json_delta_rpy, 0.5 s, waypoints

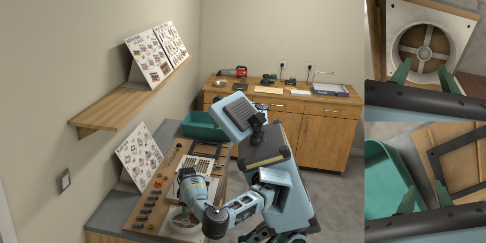R 342 -655 142, 1 8 -100, 23 97 7, 40. L 429 239 102, 1 1 -100, 9 100 1, 58. Base. Camera 264 1439 1141, 14 -90 -42, -99 -16 2

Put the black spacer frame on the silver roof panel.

{"right": {"position": {"x": 20.6, "y": 19.4, "z": -31.0}, "rotation": {"roll": 0.2, "pitch": 1.0, "yaw": 2.9}}, "left": {"position": {"x": -0.1, "y": -0.2, "z": 0.2}}, "base": {"forward": -0.1, "left": 0.2, "turn_left": 0.0}}
